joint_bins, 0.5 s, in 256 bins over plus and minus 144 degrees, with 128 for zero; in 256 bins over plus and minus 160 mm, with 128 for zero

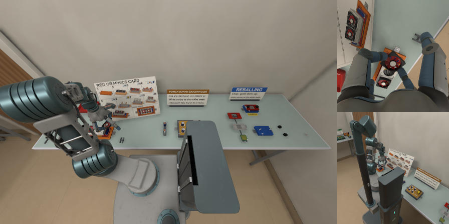R joints 15 49 8 127 0 45 -133, 354 -311 107, 0 0 -100, 35 94 0, 45, tips 0 -32 157, 97 0 156, 0 32 157, -98 0 155. Torso joints 581. Base. Head -90 52. Camera -60 88 746, 0 -62 -79, -100 0 0

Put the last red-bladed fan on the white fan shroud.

127 121 133 123 128 128 121 48 128 128 128 128 128 128 128 128 128 128 128 128 128 128 128 128 128 128
